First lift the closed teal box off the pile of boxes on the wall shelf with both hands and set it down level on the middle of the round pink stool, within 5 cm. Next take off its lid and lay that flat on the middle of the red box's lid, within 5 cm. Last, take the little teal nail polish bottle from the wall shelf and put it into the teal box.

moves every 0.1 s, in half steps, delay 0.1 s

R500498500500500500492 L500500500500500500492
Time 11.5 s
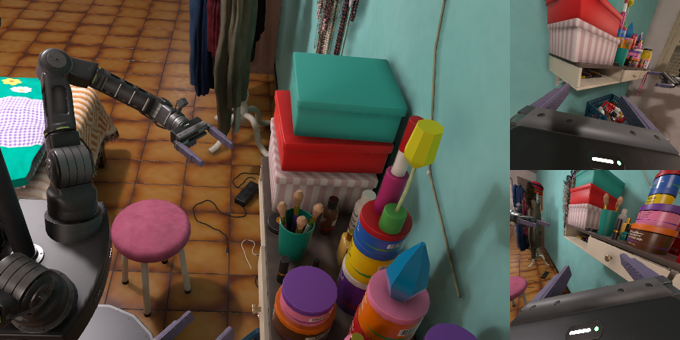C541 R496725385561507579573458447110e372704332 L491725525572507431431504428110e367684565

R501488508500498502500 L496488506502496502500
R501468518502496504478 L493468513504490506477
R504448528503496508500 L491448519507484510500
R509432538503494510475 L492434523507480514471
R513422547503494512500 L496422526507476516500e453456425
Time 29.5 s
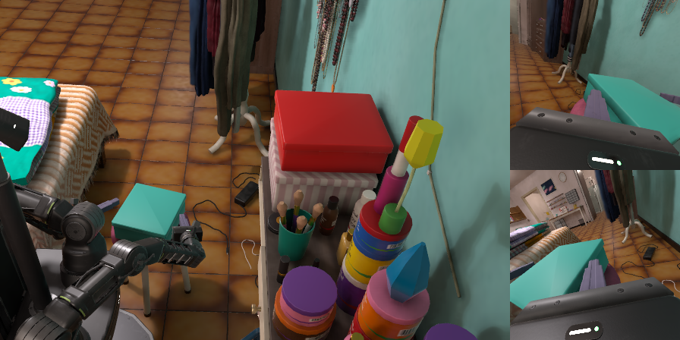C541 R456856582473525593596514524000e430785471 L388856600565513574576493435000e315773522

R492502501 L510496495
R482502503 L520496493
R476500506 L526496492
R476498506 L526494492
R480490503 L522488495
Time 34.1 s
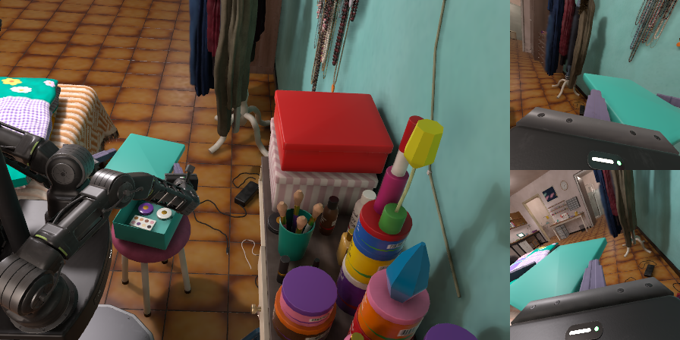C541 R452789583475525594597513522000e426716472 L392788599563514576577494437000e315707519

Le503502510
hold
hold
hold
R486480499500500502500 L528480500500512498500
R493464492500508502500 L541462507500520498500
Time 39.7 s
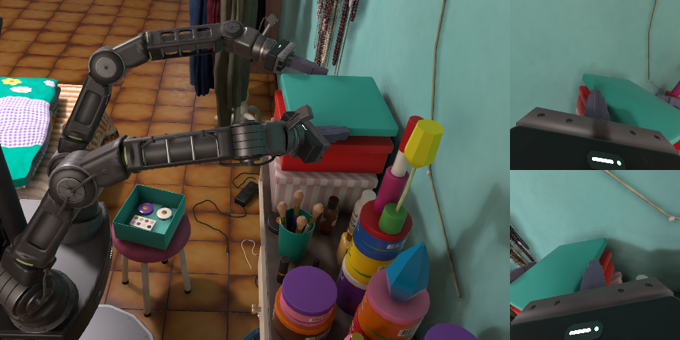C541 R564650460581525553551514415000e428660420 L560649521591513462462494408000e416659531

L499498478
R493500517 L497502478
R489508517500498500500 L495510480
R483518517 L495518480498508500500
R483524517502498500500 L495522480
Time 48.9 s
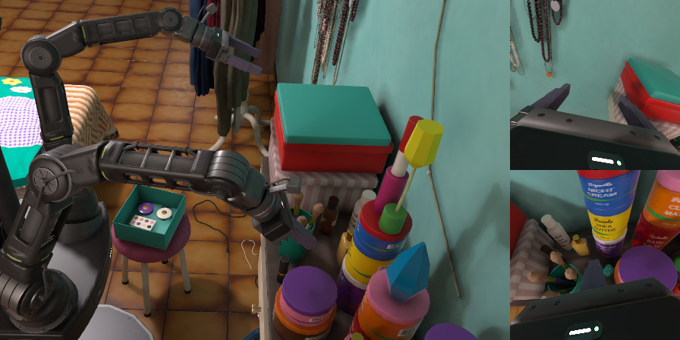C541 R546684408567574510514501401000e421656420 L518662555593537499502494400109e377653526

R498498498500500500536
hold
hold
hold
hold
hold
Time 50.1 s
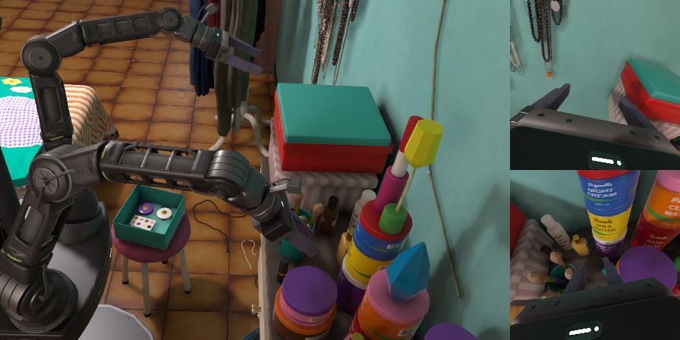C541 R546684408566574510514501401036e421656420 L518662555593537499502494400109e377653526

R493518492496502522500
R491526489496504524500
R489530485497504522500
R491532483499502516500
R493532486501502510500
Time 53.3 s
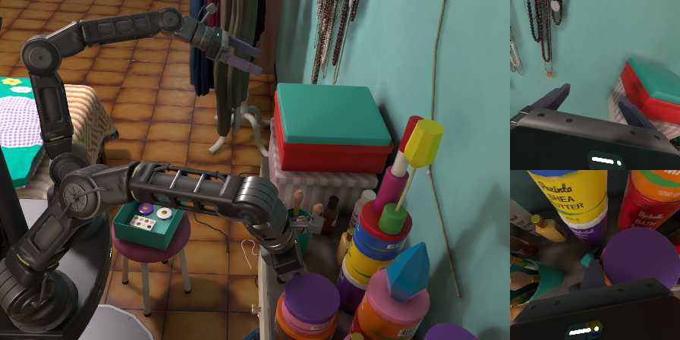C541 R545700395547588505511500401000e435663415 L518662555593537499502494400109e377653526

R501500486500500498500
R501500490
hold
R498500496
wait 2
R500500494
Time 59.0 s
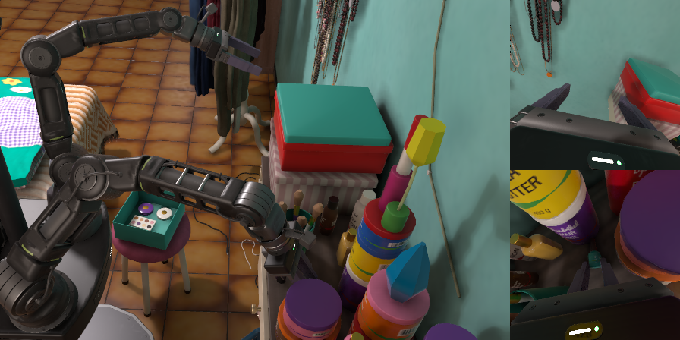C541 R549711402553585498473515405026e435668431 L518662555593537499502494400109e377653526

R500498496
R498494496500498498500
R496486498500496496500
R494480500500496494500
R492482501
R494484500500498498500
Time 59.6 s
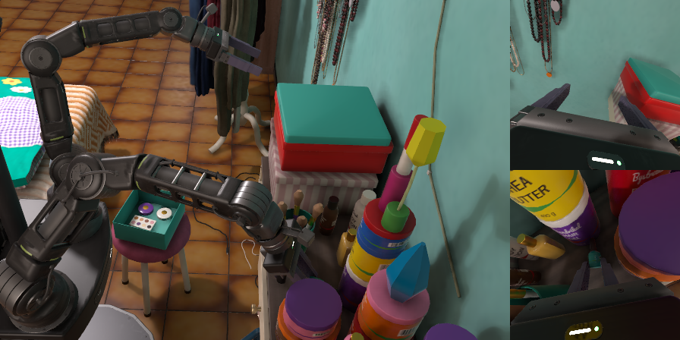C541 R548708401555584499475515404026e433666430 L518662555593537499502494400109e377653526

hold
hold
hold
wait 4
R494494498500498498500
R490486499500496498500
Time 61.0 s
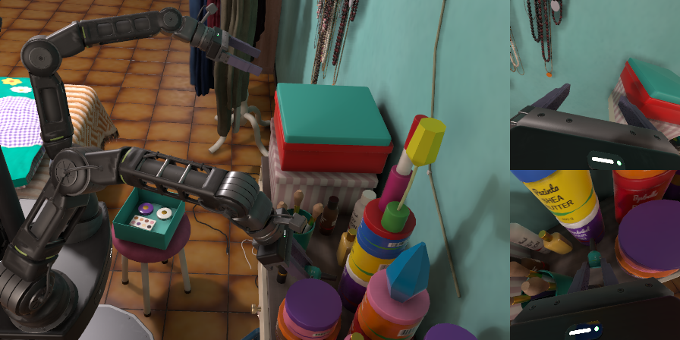C541 R544697402560580503489512401026e425661428 L518662555593537499502494400109e377653526

R480438499491480489500
R478436497491478489500
R476438498491478491500
R480448499493484492500e479488489
R484464499496488494500
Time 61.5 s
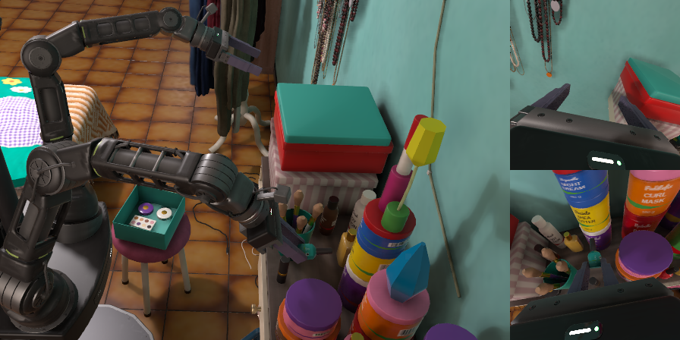C541 R539682402566574508507505400026e418656424 L518662555593537499502494400109e377653526

R490482501496494496500
R496492498
hold
hold
R480500495502496496500
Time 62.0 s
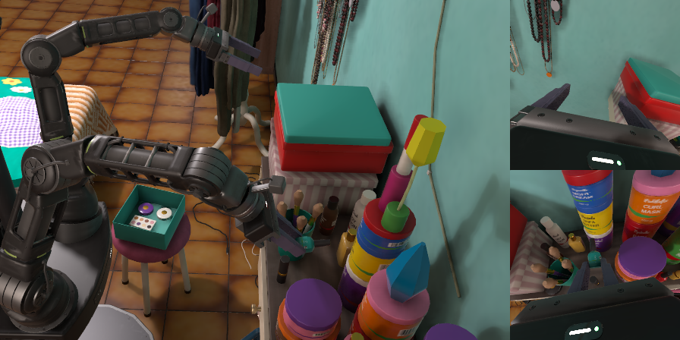C541 R538679402567573509511502401026e416655423 L518662555593537499502494400109e377653526

R459504491504492494500
R439508490503486492500
R427512495502480494500
R424518507502472496500
R425522521502466498500
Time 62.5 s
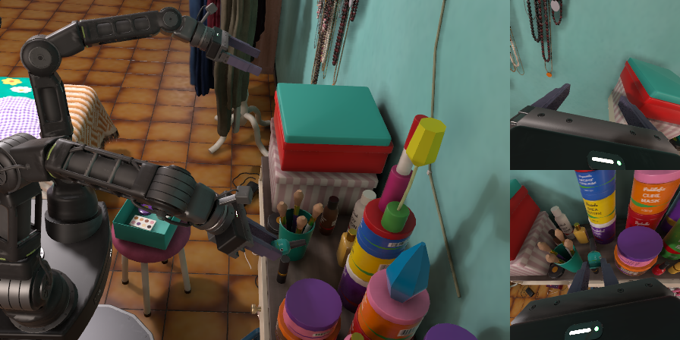C541 R522682402570568522527503404026e397650417 L518662555593537499502494400109e377653526

R432524537502460502500
R441524550500456502500
R452522557500454502500
R460522563500454504500
R466522566498456504500
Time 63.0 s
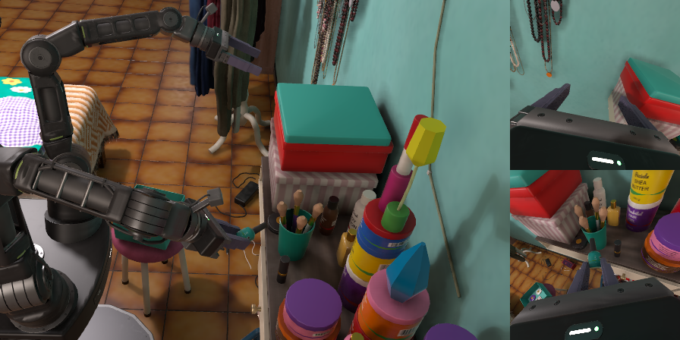C541 R508688414557568545559504420026e389649410 L518662555593537499502494400109e377653526

R469522570498456502500
R471522572498456502500e521502450
R475522574496456504500
R479522572496458504500
R481520569498462500500e540506463
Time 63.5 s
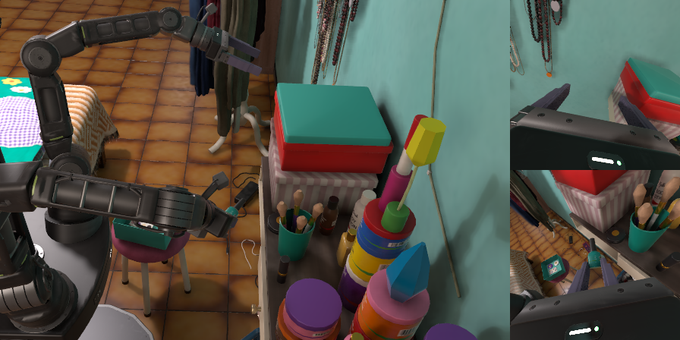C541 R501695434531572562587504451026e394649398 L518662555593537499502494400109e377653526

R479518572498462500500e541502509
R477522580496458500500e547502541
R478528586494456500500e553506546
R476530588494456500500e553510548
R476528584496460500500e550512535
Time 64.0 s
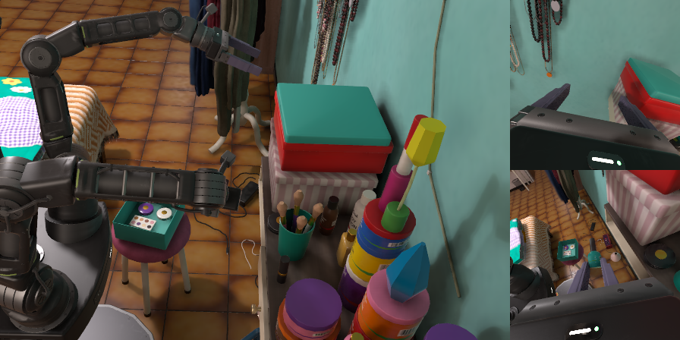C541 R496702456505575566599504489026e407650401 L518662555593537499502494400109e377653526

R475528580496462500500e551516513
R475526576496464500500e554518500
R473528580494464498500e558522502
R472530584494464496500e561528506
R468534590494464496500e563534516
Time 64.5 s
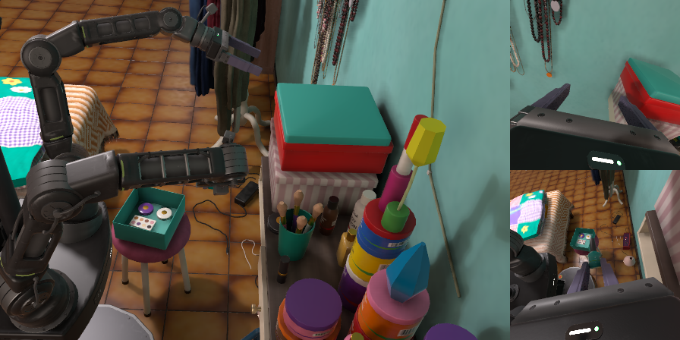C541 R489711478481579558597505525026e422655406 L518662555593537499502494400109e377653526

R464536589496466498500e564538522
R465532581496472496500e552536527
R469528570496476496500e546536525
R465532569496478496500e546538529
R463538575496478496500e539540541
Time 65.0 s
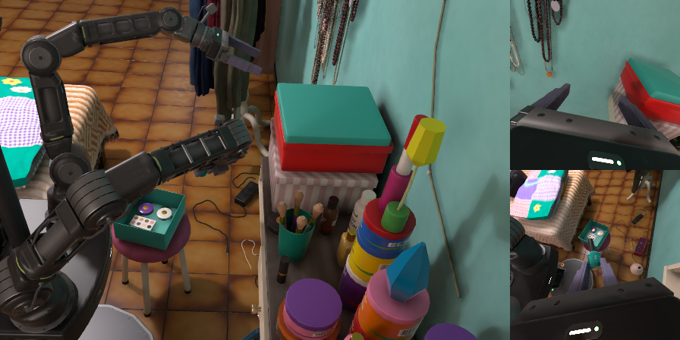C541 R481720501468583546586505551025e438665412 L518662555593537499502494400109e377653526

R457542581496478494500e528540558
R454546583494482494500
R453550579493488492500
R451552577495492492500
R449552574495496492500
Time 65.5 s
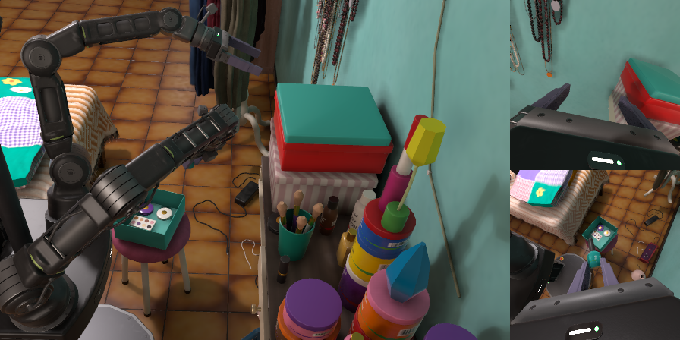C541 R470734523465587535577504564025e444675429 L518662555593537499502494400109e377653526

R451554572495500492500
R449554572496504494500
R447558570496508494500
R448560566493512492500
R448560564493518492500
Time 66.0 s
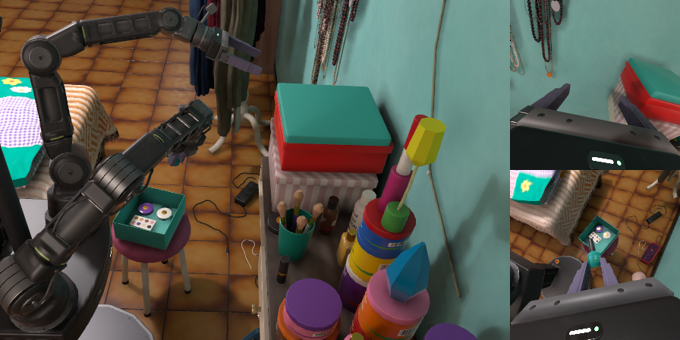C541 R456750544471591531578504562025e439681445 L518662555593537499502494400109e377653526

R448562564496522494500
R446564564496526494500
R448564562496530494500
R450566562496532494500
R452566559496536496500
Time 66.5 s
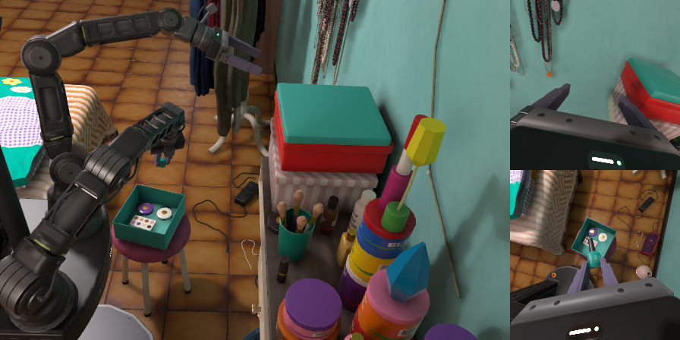C541 R442768562483594530591503542025e429688460 L518662555593537499502494400109e377653526

R454564555494538496500
R461554547496534496500
R470540534498524498500
R481524521500516500500
R491510509500508500500
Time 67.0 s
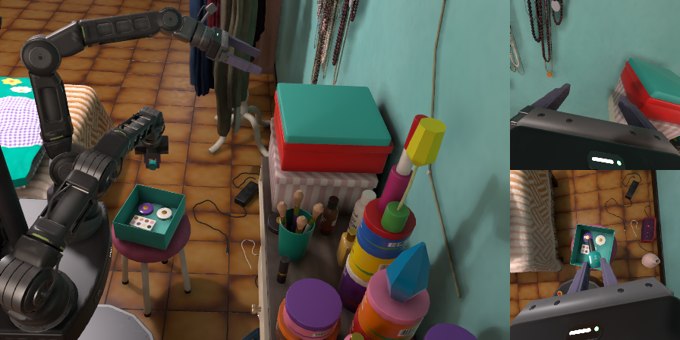C541 R431783575493596528599503515025e416703474 L518662555593537499502494400109e377653526

hold
hold
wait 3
R502496496
hold
R500498498
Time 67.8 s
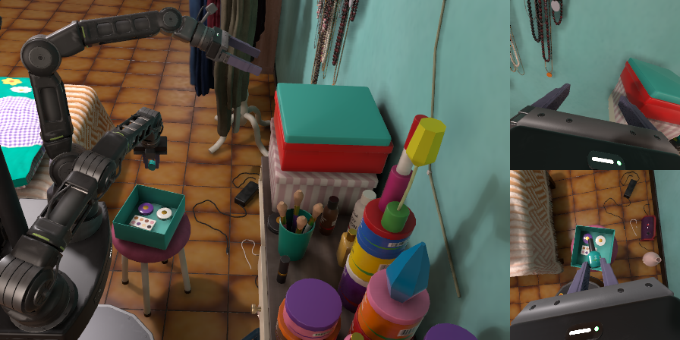C541 R431784575494596529599503513025e415704475 L518662555593537499502494400109e377653526

hold
hold
hold
R498502498 L498502496
R498508498e502514500 L498508496e500510500
R498516496e502522500 L498516498e502520502
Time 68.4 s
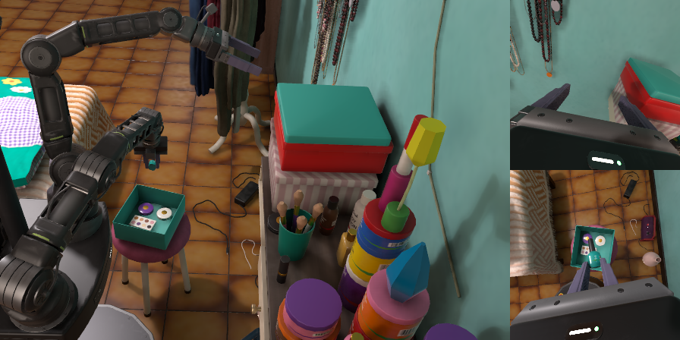C541 R431784576494596529599503513025e415705475 L518663555593537499502494400109e377653526

R500524496e502530500 L498524498e502528502
R500530498e500536500 L500530498e502534500
R500538498e500542502 L500536496e500540500
R498544498e500546502 L498544496e498542502
R498550498e500548502 L498550498e498542500
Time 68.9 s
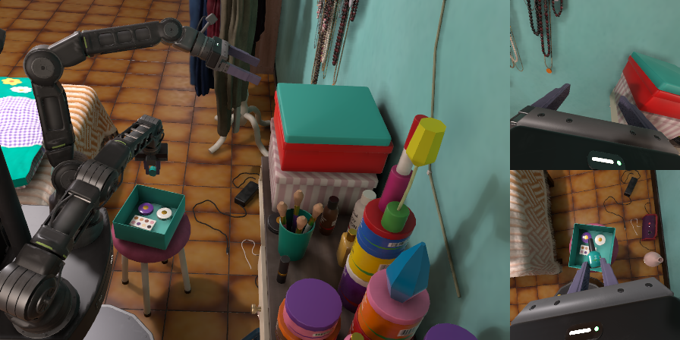C541 R431792576494596529599503513025e416713475 L518671555593537499502494400109e377661526

R500544498e500546502 L498544498e500542500
R500540498e498544502 L498540498e500542500
R500538498e498542500 L498538496e500542500
R498540496e500544500 L498538496e500542502
R498540498e500544500 L498538498e500542502
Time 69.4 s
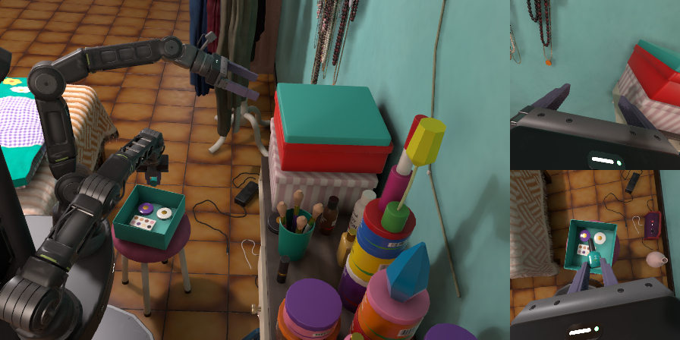C541 R431805576494596529599503512025e416725475 L518684555593537499502493400109e376672526

R498540498e500544502 L498540498e500540500
R498538498e500542502 L498540498e502540500
R500538498e500544500 L498540498e500540500
R500538498e498542502 L500536498e500540502
R500536498e498540500 L500534498e502540502
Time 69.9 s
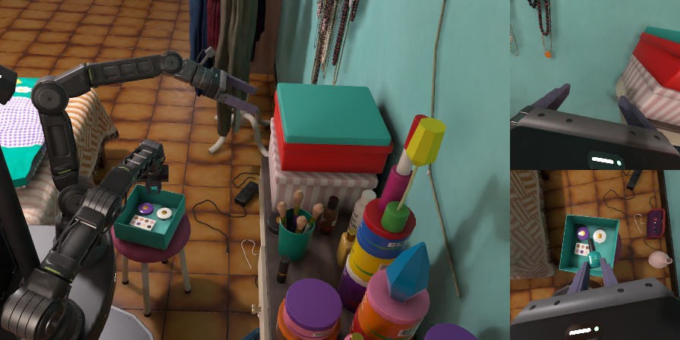C541 R431818576494596529599503513025e416739475 L518696555593537499502494400109e376686526

R498536498e500542500 L498536496e502540500
R498538498e500544500 L498540496e500540500
R498538498e500542502 L498538498e500540500
R500538498e498542500 L498536498e500540500
R500536498e500542500 L498534498e500540502
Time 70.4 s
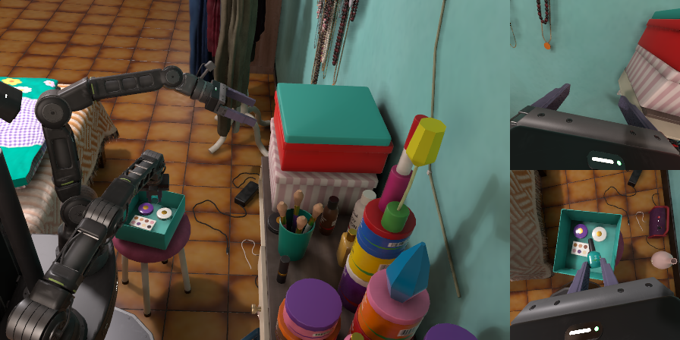C541 R431828576494596529599503513025e416748475 L518706555593537499502494400109e376695526

R498538498e500542500 L500538496e500540502
R498536498e498542500 L500538496e502540500
R500538498e498542500 L498538498e502540500
R500538498e500542500 L498538498e500540500
R498538498e500542500 L498538498e500540500
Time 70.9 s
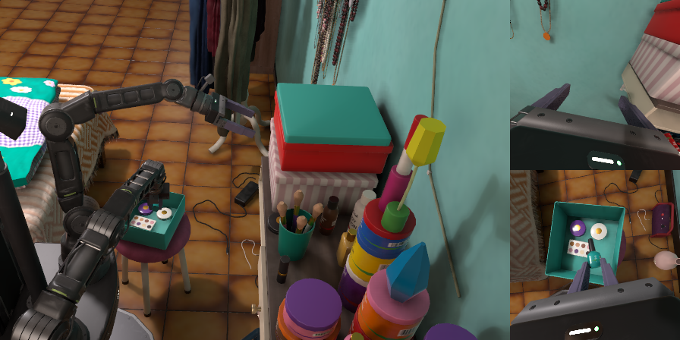C541 R431840576494596529599503513025e416761475 L518718555593537499502494400109e376708526

R498536498e500542500 L498536498e500540502
R500538498e500542500 L498538498e500540502
R500540498e500542502 L500538496e500540500
R500538498e498542500 L500536498e502540500
R498538498e498542500 L498538498e500540500
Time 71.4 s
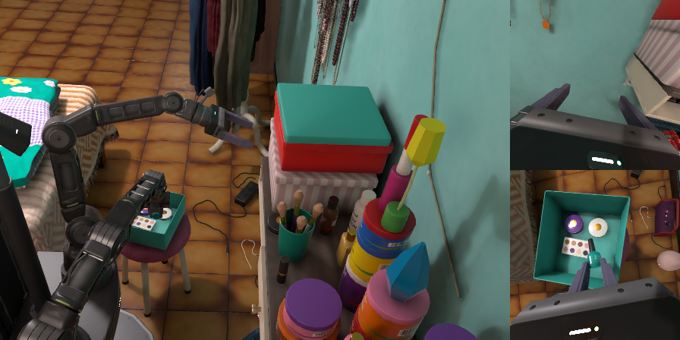C541 R431850575494596529599503513025e416770475 L518728555593537499502493400109e376717526

R498536498e500542500 L498538498e500540500
R500534498e500542500 L498534498e500540500
R500530498e500540500 L500530496e502540502
R498524498e498536500 L500524496e502536502
R500516498e498524500 L498516498e502524500
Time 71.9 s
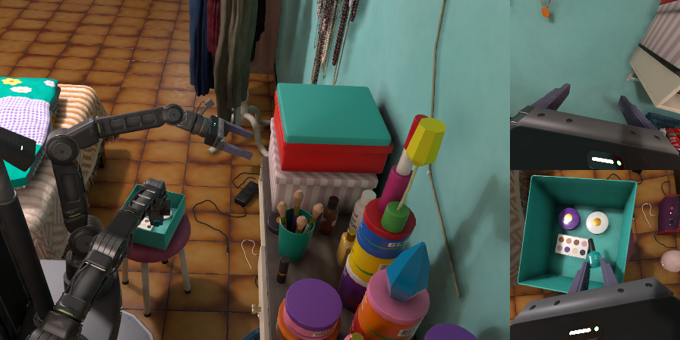C541 R431860575494596529599503513025e416781475 L518739555593537499502494400109e377728526

Re500512500 L498506498e500510500
hold
R498500498
hold
hold
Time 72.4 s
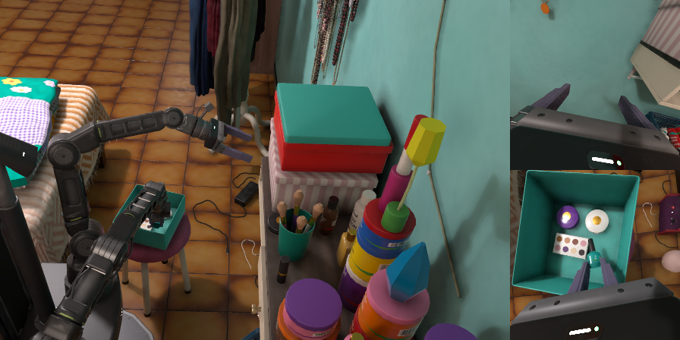C541 R431863575494596529599503513025e416783475 L518741555593537499502494400109e377731526

hold
R500508498500502500500
R500520498500504500500
R500530498500504502500
R500532498500506502500
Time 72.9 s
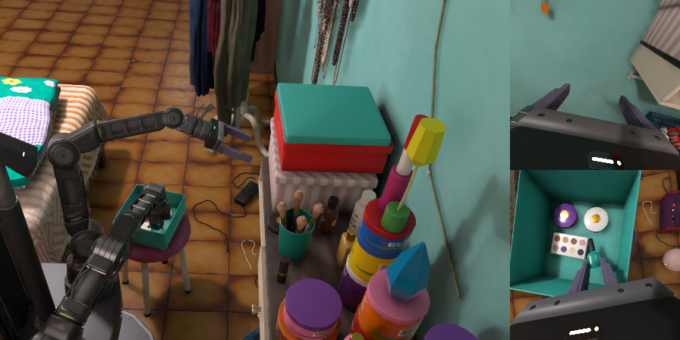C541 R431866575494596528599503511025e416784475 L518741555593537499502494400109e377731526

R502530498
R500524498500502500500
R500518498
R500512498
R500508498
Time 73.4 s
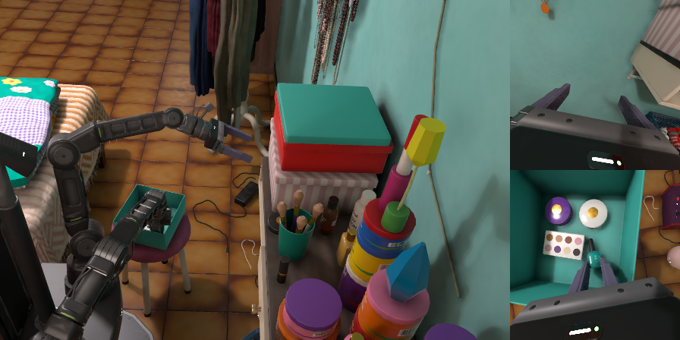C541 R432873575494596529600504508025e416788476 L518741555593537499502494400109e377731526

R500508498500502500513
hold
R500504496
hold
hold
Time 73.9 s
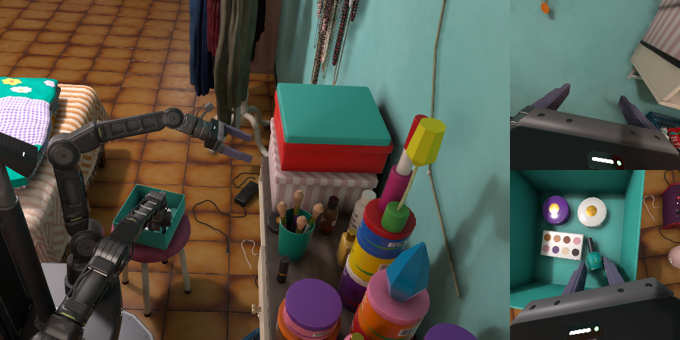C541 R432874575494596529600504507038e416788476 L518741555593537499502494400109e377731526

hold
hold
hold
hold
hold
R498488498
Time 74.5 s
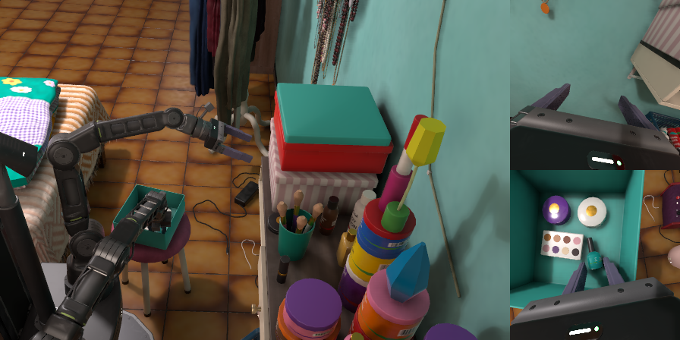C541 R432874575494596529600504507038e416788476 L518741555593537499502494400109e377731526

R498476498
R500466500
R500458498
R500450498500498500500
R500446496502498500506
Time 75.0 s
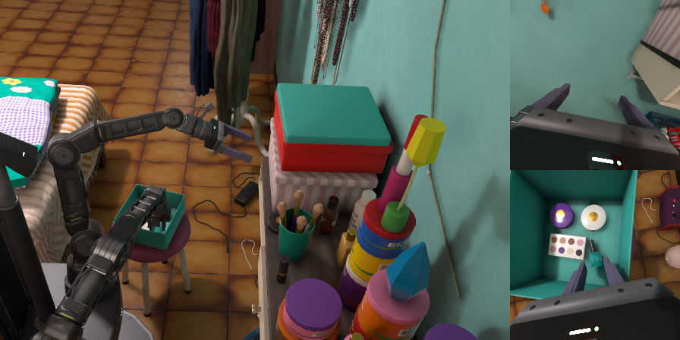C541 R432866575494596529600504507038e416785475 L518741555593537499502494400109e377731526

R502436494506498500500
R505428492508496501516
R509424487508496501500
R513422483510496501514
R518422477514494501500
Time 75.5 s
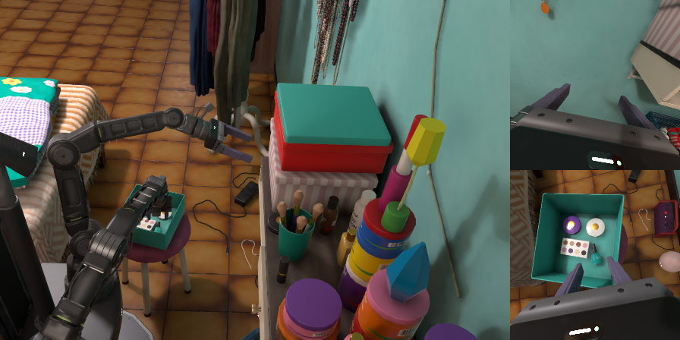C541 R434847573493593535599504511059e418772469 L518741555593537499502494400109e377731526

R524428470514494501516
R524432468514496501500
R524438470514496501510
R520452477510496501500
R513468483506498502500
